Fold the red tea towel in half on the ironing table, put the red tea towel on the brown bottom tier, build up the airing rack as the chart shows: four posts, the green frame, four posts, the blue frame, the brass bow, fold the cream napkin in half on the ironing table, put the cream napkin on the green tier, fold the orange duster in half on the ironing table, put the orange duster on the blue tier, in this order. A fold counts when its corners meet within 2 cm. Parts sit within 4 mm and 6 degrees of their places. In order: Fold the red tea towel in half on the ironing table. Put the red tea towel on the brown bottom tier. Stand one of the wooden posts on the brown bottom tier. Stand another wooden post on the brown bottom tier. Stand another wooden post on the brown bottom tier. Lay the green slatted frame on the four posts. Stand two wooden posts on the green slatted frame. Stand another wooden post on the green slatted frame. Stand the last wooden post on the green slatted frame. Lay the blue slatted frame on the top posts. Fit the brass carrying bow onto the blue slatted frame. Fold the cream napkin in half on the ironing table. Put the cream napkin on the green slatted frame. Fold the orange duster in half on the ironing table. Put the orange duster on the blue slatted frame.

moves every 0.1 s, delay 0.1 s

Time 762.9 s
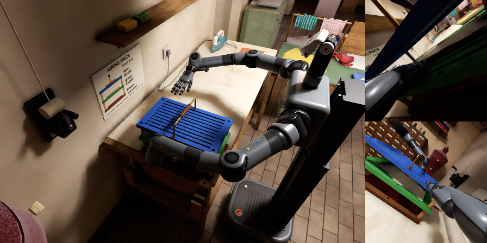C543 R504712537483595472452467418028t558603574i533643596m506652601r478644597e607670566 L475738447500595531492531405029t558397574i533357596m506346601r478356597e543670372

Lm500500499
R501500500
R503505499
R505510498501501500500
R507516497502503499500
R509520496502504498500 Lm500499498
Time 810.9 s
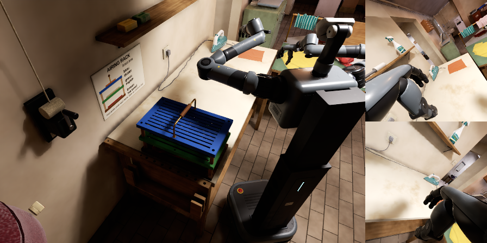C543 R679690598494599513460486590059t517509624i527585625m506585625r484585621e763639513 L609653598502594534494534406060t517492624i527415625m506415625r484415621e534651513

R500499500 B500500420
B500500423
B500500426
B500500430
B500500434
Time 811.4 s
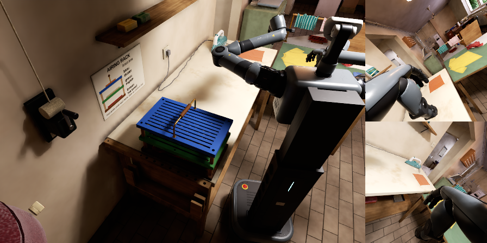C543 R721690583498599514487486598059t517509624i527585625m506585625r484585621e776639477 L653653603512594532467534412060t517492624i527415625m506415625r484415621e557651543

R499500500 B500500438
L499500500 B500500442
R499500500 B500500447
B500500453
B500500459
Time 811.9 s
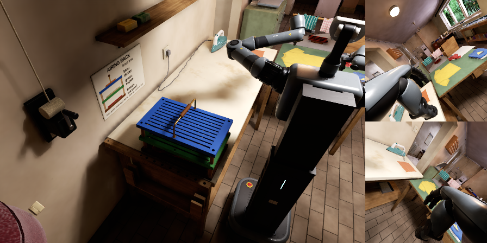C543 R747690564501599514509486599059t517509624i527585625m506585625r484585621e779639449 L686653598518594528449534421060t517492624i527415625m506415625r484415621e579651560

L498500500 B500500464
B500500470
B500500476
R499500501 B500500483
R498500501500499500500 L498500501 B500500489
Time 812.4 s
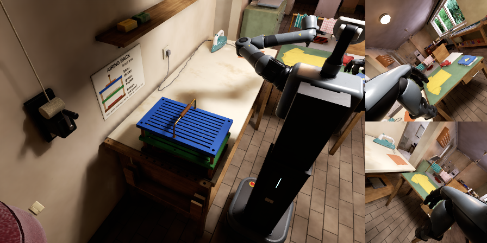C543 R758690553502599514519486597059t517509624i527585625m506585625r484585621e778639437 L701653593521594526441534427060t517492624i527415625m506415625r484415621e590651566

B500500495
B502500499
B507500500
B513500501
R502501502 L502501502 B519500501
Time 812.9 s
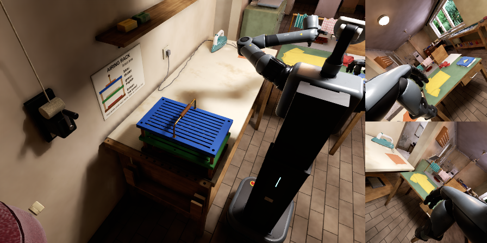C543 R760689553503599514519486597059t517509624i527585625m506585625r484585621e778639435 L703653594522594526440534428060t517492624i527415625m506415625r484415621e593651568

L502501503500500500500 B525500500
B531500500
L501501501 B536500500
B540500500
B545500500
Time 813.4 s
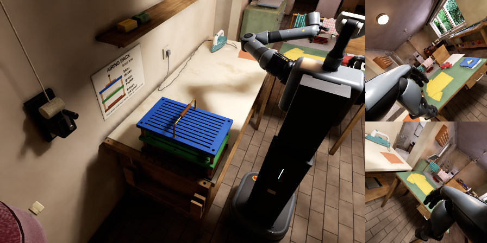C543 R770690570502599514519486597059t517509624i527585625m506585625r484585621e788639452 L713653610522594526440534428060t517492624i527415625m506415625r484415621e603651585

B549500500
B553500500
B557500500
B561500500
B563500500
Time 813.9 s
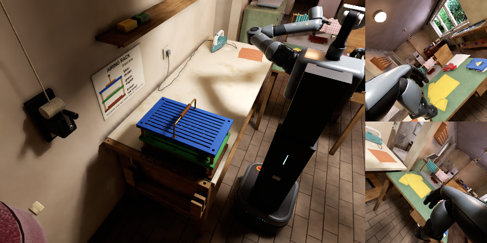C543 R786690595502599514519486597059t517509624i527585625m506585625r484585621e804639477 L729653636522594526440534428060t517492624i527415625m506415625r484415621e618651611

B565500500
B567500500
B569500499
B569500499
B569500500
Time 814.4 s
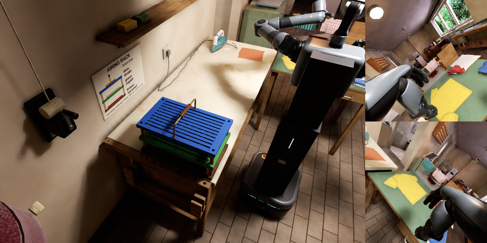C543 R805690627502599514519486597059t517509624i527585625m506585625r484585621e824639509 L748653668522594526440534428060t517492624i527415625m506415625r484415621e638651642

B569500500
B569500500
B567500500
B565500500
B563500500
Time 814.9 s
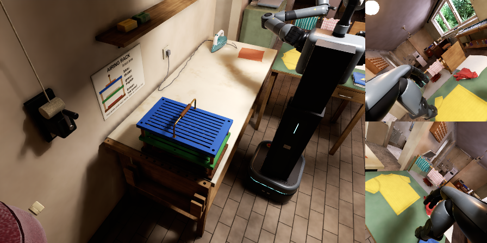C543 R825690659502599514519486597059t517509624i527585625m506585625r484585621e843639541 L768654700522594526440534428060t517492624i527415625m506415625r484415621e658651674

B561500500
B558500500
B554500500
B550500500
B545500500
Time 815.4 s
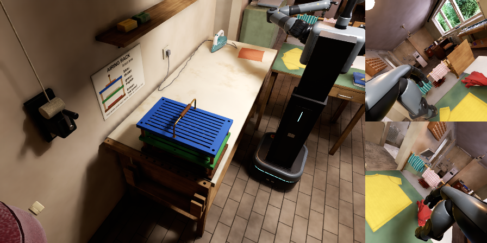C543 R840690684502599514519486597059t517509624i527585625m506585625r484585621e857639563 L783654724522594526440534428060t517492624i527415625m506415625r484415621e671651696

B540500500
B536500500
B531500500
B525500499
B519500499
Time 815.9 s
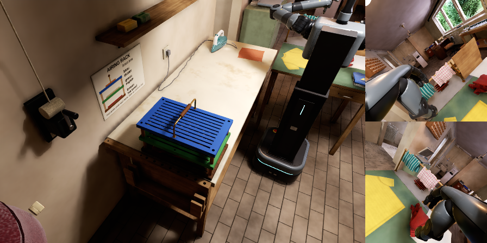C543 R851690702502599514519486597059t517509624i527585625m506585625r484585621e869639583 L794654742522594526440534428060t517492624i527415625m506415625r484415621e684651717

B513500500
B508500500
B503500502
B500500506
B499500515
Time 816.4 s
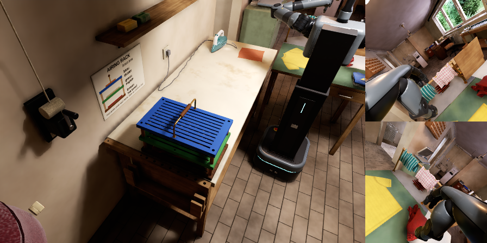C543 R853690705502599514519486597059t517509624i527585625m506585625r484585621e871639587 L796653745522594526440534428060t517492624i527415625m506415625r484415621e686651720

B500500525
R498500501 L498500501 B500500534
R498500502 B500500541
L498500501 B500500548
B500500554
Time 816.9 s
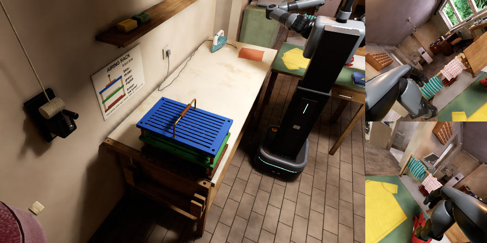C543 R840690717501599514508486599059t517509624i527585625m506585625r484585621e872639600 L779653751519594529449534421060t517492624i527415625m506415625r484415621e674651714

R499500500 B500500560
L499500500 B500500566
L498500500500499500500 B500500571
L498500500 B500500575
R499499500 B500500579
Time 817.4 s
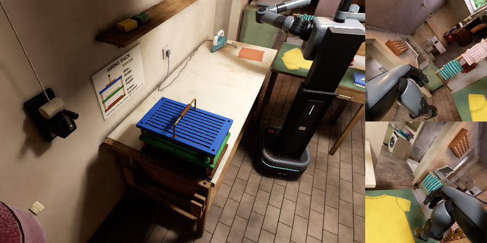C543 R805690740497599514481486597059t517509624i527585625m506585625r484585621e867639638 L737653755510594533473534410060t517492624i527415625m506415625r484415621e645651690

B500500581
R499499499 B500500582
B500500582
B500500582
B500500580
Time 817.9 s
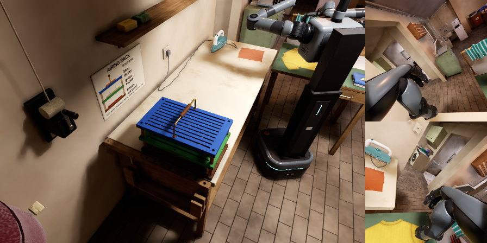C543 R760690753493599512452486586059t517509624i527585625m506585625r484585621e850639675 L690653747499594534502534406060t517492624i527415625m506415625r484415621e623651656

B500500577
B500500574
B500500570
B500500565
R501500500 B500500558
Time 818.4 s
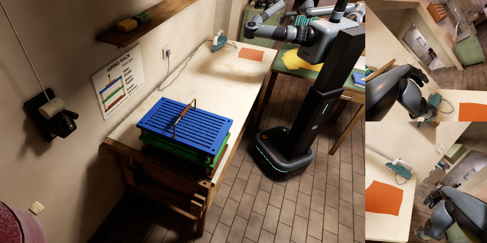C543 R718690752490599510430486570059t517509624i527585625m506585625r484585621e826639702 L653653727490594533528534410060t517492624i527415625m506415625r484415621e613651621

L501500500 B500500551
B500500544
B500500537
L501500501 B500500529
R502500500 B500500521
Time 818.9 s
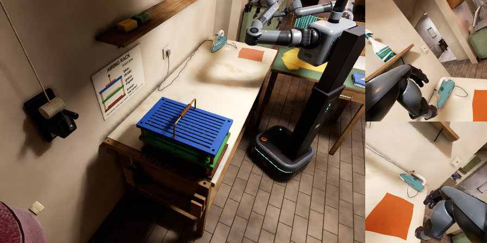C543 R696690747489599508420486559059t517509624i527585625m506585625r484585621e812639713 L635653712485594531541534415060t517492624i527415625m506415625r484415621e611651603

L501499501 B500500512
R502500501 L502499501500501500500
hold
hold
hold
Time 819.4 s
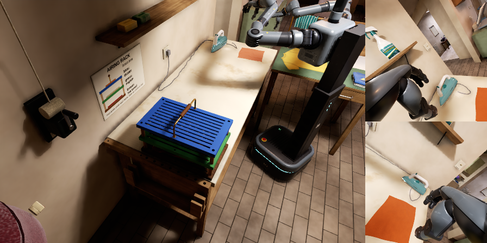C543 R692690746488599508418486556059t517509624i527585625m506585625r484585621e807639716 L632653709485594531543534416060t517492624i527415625m506415625r484415621e611651598

hold
R498500504500499500500 L504507501499498499500
R496501510500498499500 L510516504499496499500
R494503516500497499500 L515524507498494498500
R493505519499497499500 L516530508497493497500
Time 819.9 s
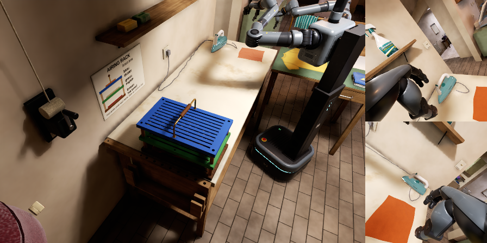C543 R690690750489599507417487554059t517509624i527585625m506585625r484585621e805640717 L636660711485595528548532418060t517492624i527415625m506415625r484415621e612654602

R493507519499496499500 L517532509497493497500
R492509518500496499500 L516533508497492498500
R492510516500496499500 L515533507497492498500
R493512515500496499500 L515533508496492497500e508511520
R493514515500496499500 L514534508496492497500e509511520
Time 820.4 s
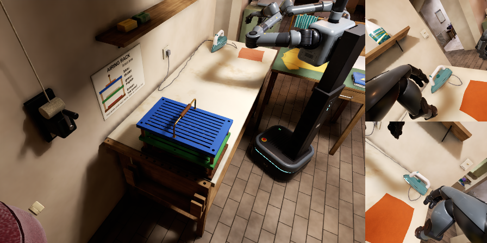C543 R687695759491599505413489548059t517509624i527585625m506585625r484585621e800642720 L644676715486597521560525424060t517492624i527415625m506415625r484415621e615660611

R493516515500496499500 L513534509497492497500e510513519
R493517513500497499500 L512534509497492497500e510513517
R492518512500497499500 L511534508497492497500
R492520511500496499500 L510534508497492497500
R493521509500496499500 L509535508497492497500
